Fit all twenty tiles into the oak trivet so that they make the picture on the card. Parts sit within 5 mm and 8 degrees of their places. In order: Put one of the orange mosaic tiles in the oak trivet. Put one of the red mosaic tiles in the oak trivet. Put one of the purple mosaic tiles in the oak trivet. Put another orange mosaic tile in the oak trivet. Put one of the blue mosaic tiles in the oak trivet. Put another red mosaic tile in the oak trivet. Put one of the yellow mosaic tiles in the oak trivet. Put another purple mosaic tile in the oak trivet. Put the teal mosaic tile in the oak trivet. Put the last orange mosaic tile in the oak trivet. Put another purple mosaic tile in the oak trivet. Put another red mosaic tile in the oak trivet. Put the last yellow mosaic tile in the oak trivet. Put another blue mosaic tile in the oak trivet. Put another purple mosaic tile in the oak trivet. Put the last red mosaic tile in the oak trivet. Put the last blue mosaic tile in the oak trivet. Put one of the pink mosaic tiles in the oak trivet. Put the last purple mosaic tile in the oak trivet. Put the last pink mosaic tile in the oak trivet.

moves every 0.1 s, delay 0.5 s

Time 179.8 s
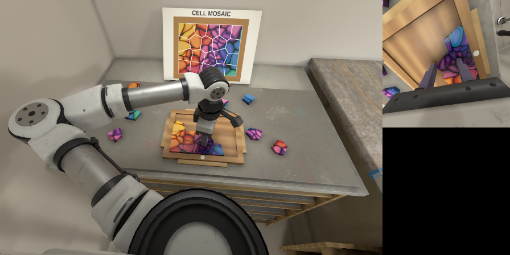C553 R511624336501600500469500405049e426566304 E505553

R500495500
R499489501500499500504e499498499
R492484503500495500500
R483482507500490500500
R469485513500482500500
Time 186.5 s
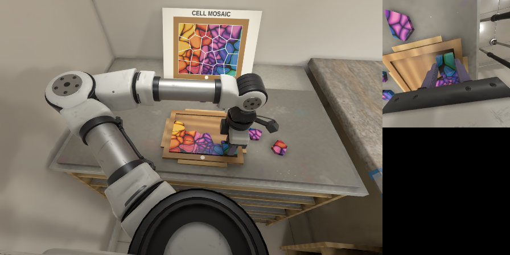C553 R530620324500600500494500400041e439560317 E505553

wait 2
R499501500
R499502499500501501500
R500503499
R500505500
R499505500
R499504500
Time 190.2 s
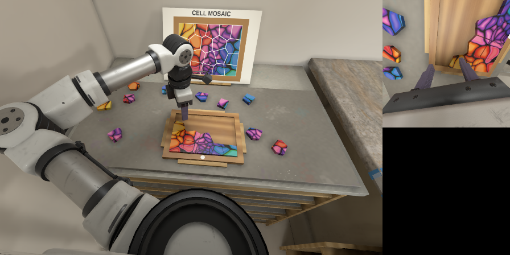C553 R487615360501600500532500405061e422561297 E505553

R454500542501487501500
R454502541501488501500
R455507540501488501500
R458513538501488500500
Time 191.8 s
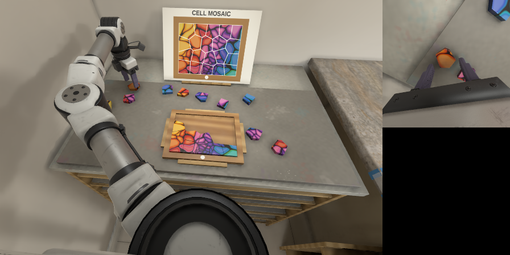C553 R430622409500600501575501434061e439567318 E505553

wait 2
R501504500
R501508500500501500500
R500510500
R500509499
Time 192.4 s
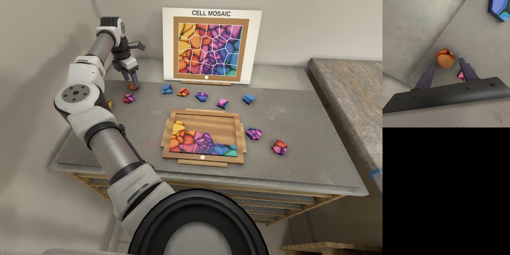C553 R431622409500600501576501435061e439567318 E505553

R500507499
R500504500500500500481
hold
R501500501
hold
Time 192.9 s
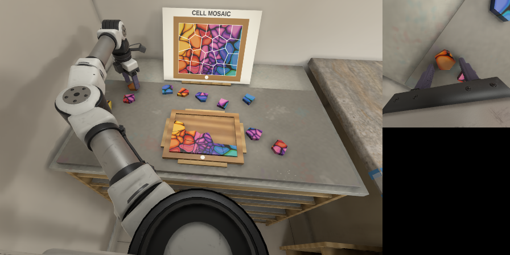C553 R431625409500600501575501434061e438569318 E505553

hold
hold
hold
hold
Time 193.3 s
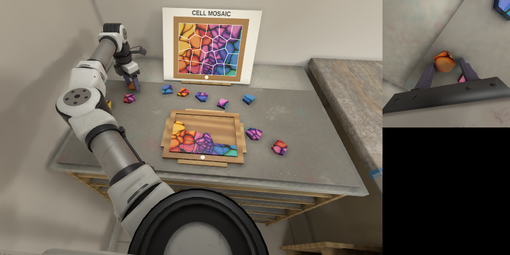C553 R431627408500600501575501434061e438569318 E505553

R500500500500500500495
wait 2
R500495500
R501489499500501500500
R505483496500505500500
R510480491500511500500
R518480484500521500500
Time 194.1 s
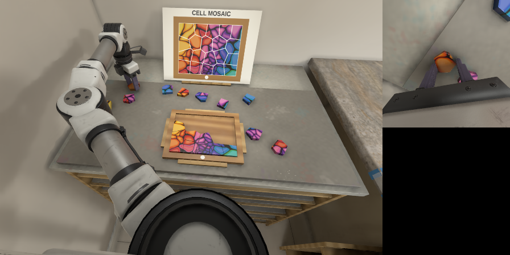C553 R431626409500600501575501434046e439569318 E505553

R525482478500529500500
R530488473499535500500
R534494471499538499500e483501480
R535498470499539499500
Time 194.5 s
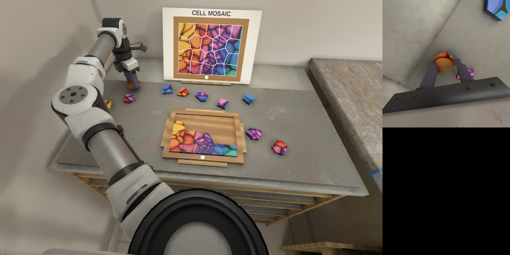C553 R433621408500600501571501430046e438567317 E505553

R535500469499540500500
R535501469499540500500
R535501470499539499500
R535501470499539499500
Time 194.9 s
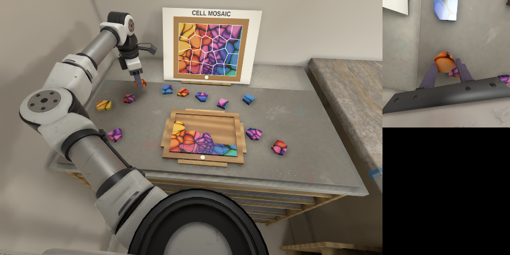C553 R444615398499600502533502406046e431563309 E505553

R536500470500540499500
R535500470500540499500
R535500470499540500500
R535501470499540500500
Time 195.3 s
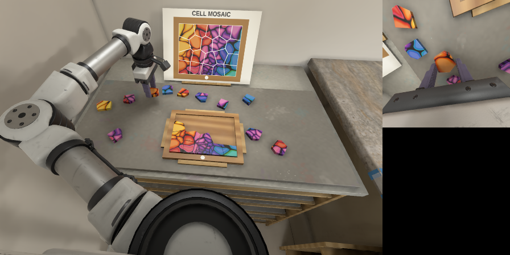C553 R459615384500600501475501403046e425564301 E505553

R535501470499539500500
R534504470499538500500
R532508472499536499500
R526511477500530499500
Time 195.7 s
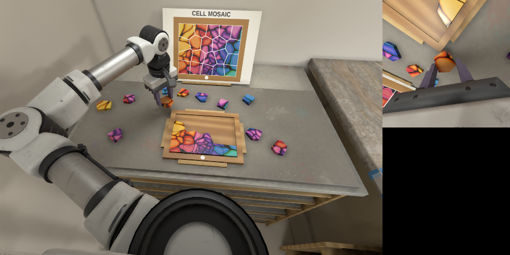C553 R474615371500600501425501434046e422565297 E505553

R520511483500522500500
R513508490500514500500
R507506495500507500500
hold
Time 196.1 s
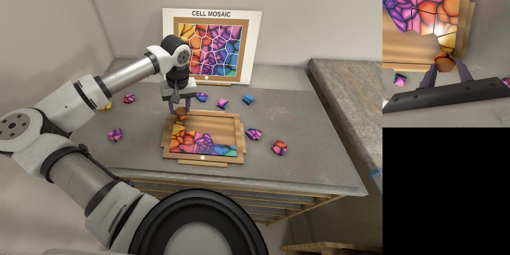C553 R491617357500600500400500493046e422567298 E505553

hold
hold
hold
hold
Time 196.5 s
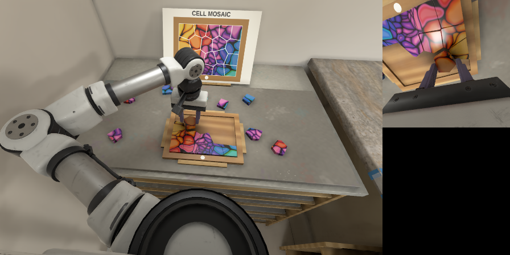C553 R497620352500600500401500516046e423568299 E505553

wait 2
R500501500
R500502500
R500504500e500505500
R500505499e501507501
R500504498e499505499
R499503497
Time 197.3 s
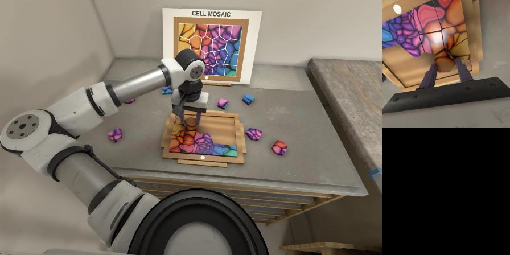C553 R497621352500600500401500517046e423569299 E505553

R499504498
hold
R500502500
R500501500500501500510
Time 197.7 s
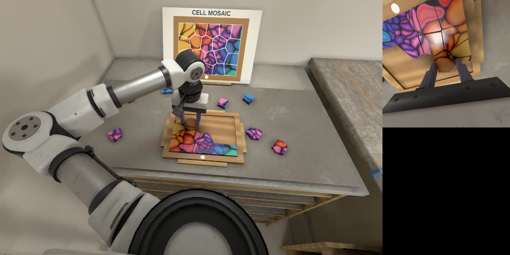C553 R497622351500600500401500517046e423570299 E505553

R500501500500501500504
hold
hold
hold
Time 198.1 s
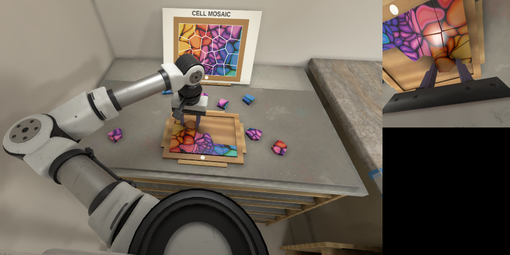C553 R497624351500600500401500516046e422571298 E505553

hold
hold
hold
hold
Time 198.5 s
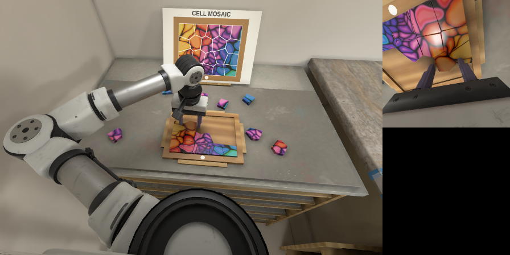C553 R497624351500600501402500517056e422572298 E505553

R500495500
R500489501500499500517
R502483507500496500500
R505481516500492500500
R509485528500485500500
R513491539500478500500
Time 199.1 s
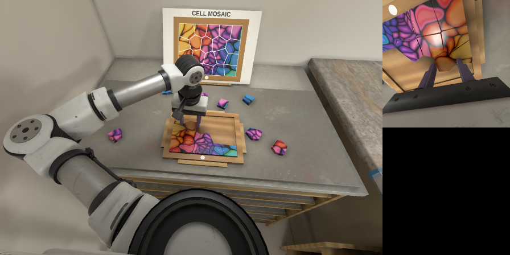C553 R497624351500600500402500517050e423571298 E505553

R516496546500473500500
R517500550500471500500
R517507551500471500500
R516513549501473500500
